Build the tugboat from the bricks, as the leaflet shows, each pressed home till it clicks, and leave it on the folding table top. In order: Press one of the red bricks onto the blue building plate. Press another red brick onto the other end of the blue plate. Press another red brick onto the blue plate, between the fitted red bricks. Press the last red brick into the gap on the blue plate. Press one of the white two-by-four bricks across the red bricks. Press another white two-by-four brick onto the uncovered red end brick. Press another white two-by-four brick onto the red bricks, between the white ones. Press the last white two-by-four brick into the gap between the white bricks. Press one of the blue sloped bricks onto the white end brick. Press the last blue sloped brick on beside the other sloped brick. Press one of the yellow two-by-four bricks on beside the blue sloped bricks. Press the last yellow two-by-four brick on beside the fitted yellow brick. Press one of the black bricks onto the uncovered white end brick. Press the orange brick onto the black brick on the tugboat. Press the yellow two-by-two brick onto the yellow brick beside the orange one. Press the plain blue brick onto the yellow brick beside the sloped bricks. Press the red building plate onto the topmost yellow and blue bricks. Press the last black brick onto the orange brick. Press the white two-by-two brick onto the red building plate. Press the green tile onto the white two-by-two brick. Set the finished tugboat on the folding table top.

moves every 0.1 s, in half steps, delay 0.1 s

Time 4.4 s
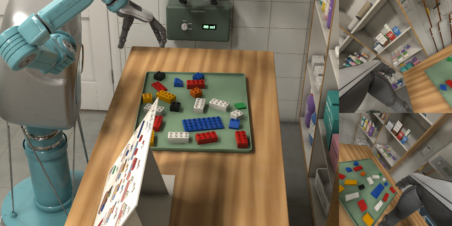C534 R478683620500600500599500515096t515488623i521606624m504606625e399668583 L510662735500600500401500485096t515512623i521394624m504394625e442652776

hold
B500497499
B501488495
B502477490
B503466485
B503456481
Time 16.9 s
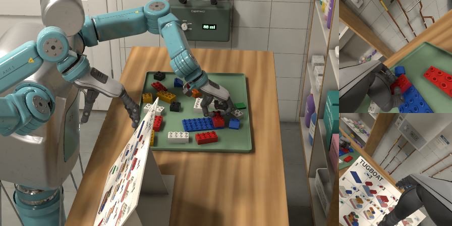C534 R465683521500600500600500492096t515488623i521606624m504606625e380668503 L536756633501600500401501488008t518469606i518437607m506456566e488697699

L497542503503502503500t500498499m500500499
L497542503i501505499m500500498
L497540503502500507500t500497500e503510495
L499538504501500513500t500497500i501507500m500499498
L500528502502500509500m500499498
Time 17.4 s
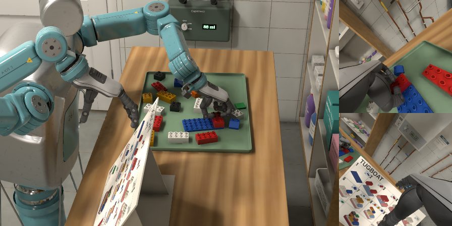C534 R465683521500600500600500492096t515488623i521606624m504606625e380668503 L536757633501600500401501489008t518469604i518436605m506456564e488697700

L500518502
L500508500502500500500
L500500500500500498500
L500498500
hold
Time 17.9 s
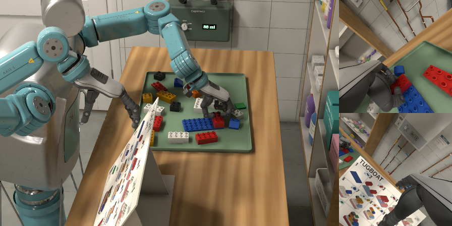C534 R466683521500600500600500492096t515488623i521606624m504606625e380668503 L536757633501600500401501489008t518469606i518437607m506455563e488697700

Li500504498
Lt500498499i500502499
Lt500499499i500501499m500500501
Lt500500499i500501500m500500501
Lt500501500i501500500m500500499
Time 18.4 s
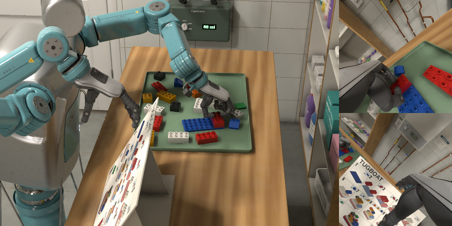C534 R465683521500600500600500492096t515488623i521606624m504606625e380668503 L536757633501600500401501489008t518469606i518438608m506455563e488697700

Lt500502500i500499500m500500499
Lt500503500i500498500
Lt500503500i500497500
Lt499503500i499496500m500501505
hold
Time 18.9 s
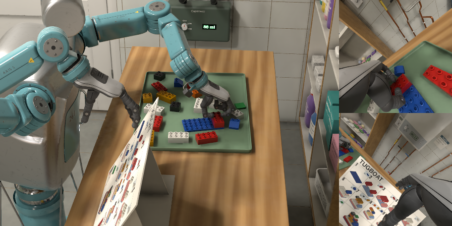C534 R466683521500600500600500492096t515488623i521606624m504606625e380668503 L536757633501600500401501489013t518473606i518435608m506455562e488697700

L498498500m500501505
L490484498500502500500i500499500
L476468498500504500500m500500503
L445470497500510500500m500500504e491476519
L417482497500514500500m500500505e490478524
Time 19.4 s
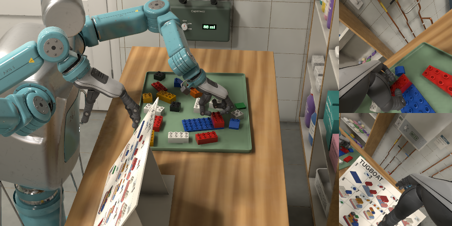C534 R466683521500600500600500492096t515488623i521606624m504606625e380668503 L534753633501600500400501490015t517474606i517433608m506456568e488695701

L400492495500516500500e491484522
L399494494500516502500m500500503e492488517
L399494494501518502500e494488507
L399496494501518502500e497490503
L401496493500518502500e499490498
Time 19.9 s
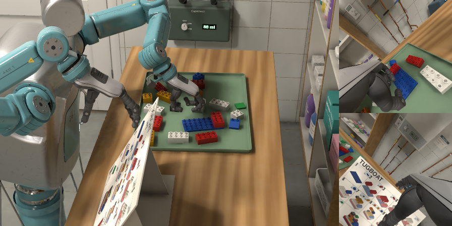C534 R465683521500600500600500492096t515488623i521606624m504606625e380668503 L506750632501600500400501507015t517474606i517433608m506456574e485690706

L407496494500516502500e500492490
L427506497501512502500e503496486
L453514497501508502500e505500489
L480512497
L494506499
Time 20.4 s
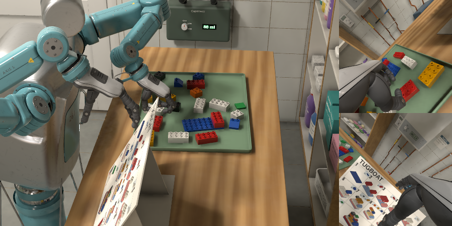C534 R465683521500600500600500492096t515488623i521606624m504606625e380668503 L488751631500600500402500517015t517474606i517433608m506456574e486689704

hold
hold
hold
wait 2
L500514500
L500528498
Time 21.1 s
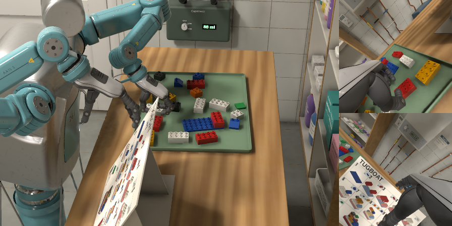C534 R466683521500600500600500492096t515488623i521606624m504606625e380668503 L487752630500600500402500518015t517474606i517433608m506456574e486689703

L500530498
L500524500
L500516500
L500510500
hold
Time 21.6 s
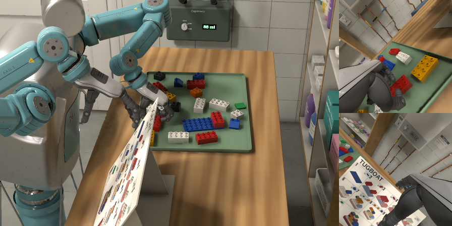C534 R466683521500600500600500492096t515488623i521606624m504606625e380668503 L487758630500600500402500518015t517474606i517433608m506456574e487694702

L500502500
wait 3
Lt500495500i500505500
hold
hold
Lt500501499i500501499
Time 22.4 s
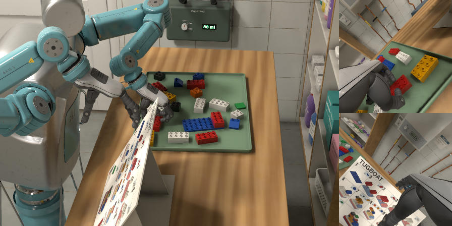C534 R466683521500600500600500492096t515488623i521606624m504606625e380668503 L487758630500600500402500518011t517472607i517435608m506456574e487694702

Lt501498498i501503498m500500499
Lt501496498i501505498m500500497
Lt501495498i501505498
Lt500495499i500505499m500500497
Lt500497499i500503499m500500497
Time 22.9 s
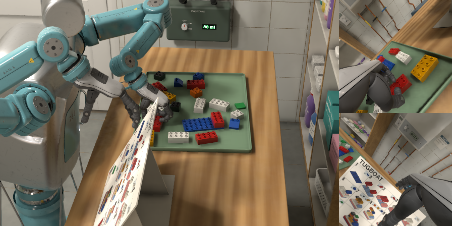C534 R466683521500600500600500492096t515488623i521606624m504606625e380668503 L487758630500600500402500518008t517470606i518438607m506456571e487694702

Lt500499500i500502500m500500497
L500498500m500500497
L500492500m500500497
L506484499498498500500
L518474500498494500500
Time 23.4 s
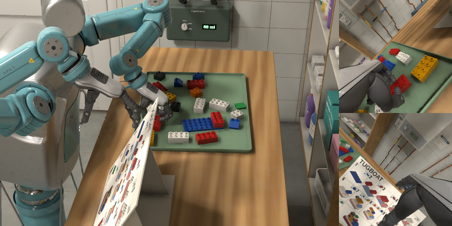C534 R466683521500600500600500492096t515488623i521606624m504606625e380668503 L488757630500600500401500517008t517470606i518438608m506456567e487693702

L541474500500486500500
L566482497502478499500e499488494
L583490495500472498500e501490486
L587492496500472498500
L574496499500476500500t500499499
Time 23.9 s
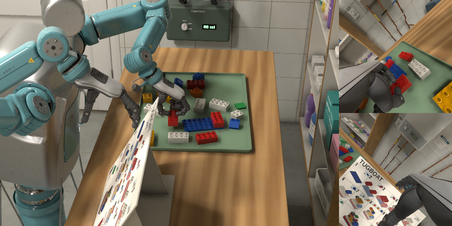C534 R466683520500600500600500492096t515488623i521606624m504606625e380668503 L503752630500600500400500500008t517470606i518438608m506456566e487691702

L552506498500482500500t500498499i500503499m500500499
L529510499499490498500
Lt500499499i500502499
L502502500
L500500500m500500501
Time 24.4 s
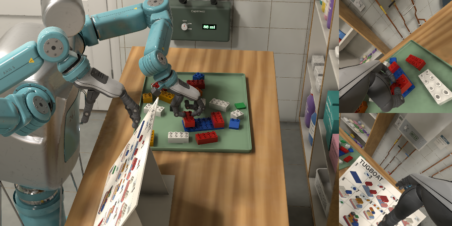C534 R466683521500600500600500492096t515488623i521606624m504606625e380668503 L513753629501600500401501489007t517469606i518437608m506456565e488693699

hold
hold
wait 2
L500506500500498500500
L500512502
L500512500
